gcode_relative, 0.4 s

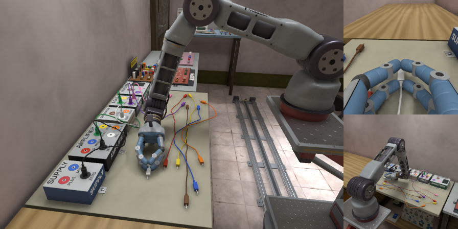R 785 245 28, -9 93 -36, 100 9 0, 0, tips 18 -6 146, 18 7 146, -18 9 147, -18 -9 147. Base. Camera 659 776 514, 9 -86 -49, -99 -11 2

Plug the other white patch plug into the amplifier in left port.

G91 G1 X0.1 Y1.5 Z0.5 A-4.1 B-0.5 C0.0 S0.0
M100 (thumb) 0.0 24.7 -20.0
M100 (index) 0.0 -32.2 -31.1
M100 (middle) 0.0 -32.5 -31.8
M100 (ring) 0.0 31.8 -31.5
